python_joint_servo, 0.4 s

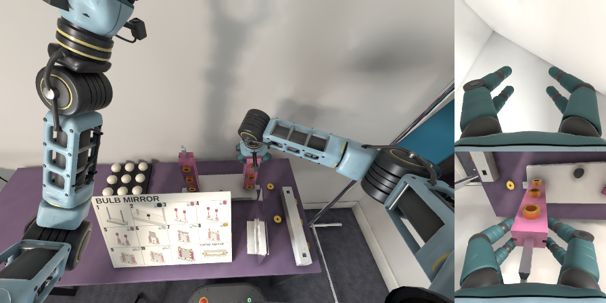R joints 62 26 -79 87 -132 84 152, 543 -113 984, 28 -12 -95, 4 99 -12, 44, tips 19 -29 130, 19 31 131, -19 31 131, -19 -29 131. L joints 33 20 -15 126 -71 4 12, 464 102 1554, 37 -47 80, 54 81 22, 56, tips 18 36 131, 19 -36 131, -19 -37 131, -19 36 131. Torso joints 853. Base. Head -2 52. Camera 127 -2 1546, 62 -3 -79, -4 -100 0
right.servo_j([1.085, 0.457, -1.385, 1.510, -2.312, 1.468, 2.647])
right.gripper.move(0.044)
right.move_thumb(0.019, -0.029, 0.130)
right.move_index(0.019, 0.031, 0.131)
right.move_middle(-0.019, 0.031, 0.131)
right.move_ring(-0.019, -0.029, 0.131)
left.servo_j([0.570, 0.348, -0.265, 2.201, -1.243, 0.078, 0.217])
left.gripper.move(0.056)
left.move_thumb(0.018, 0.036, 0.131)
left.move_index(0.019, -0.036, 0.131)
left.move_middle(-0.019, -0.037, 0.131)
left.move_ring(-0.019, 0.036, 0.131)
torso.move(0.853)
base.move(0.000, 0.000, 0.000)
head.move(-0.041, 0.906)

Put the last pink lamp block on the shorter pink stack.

right.servo_j([1.084, 0.457, -1.386, 1.508, -2.313, 1.465, 2.646])
right.gripper.move(0.055)
right.move_thumb(0.019, -0.036, 0.130)
right.move_index(0.019, 0.037, 0.131)
right.move_middle(-0.019, 0.037, 0.131)
right.move_ring(-0.019, -0.036, 0.131)
left.servo_j([0.572, 0.351, -0.267, 2.201, -1.243, 0.076, 0.219])
left.move_thumb(0.018, 0.037, 0.131)
left.move_index(0.019, -0.037, 0.131)
left.move_ring(-0.019, 0.037, 0.131)
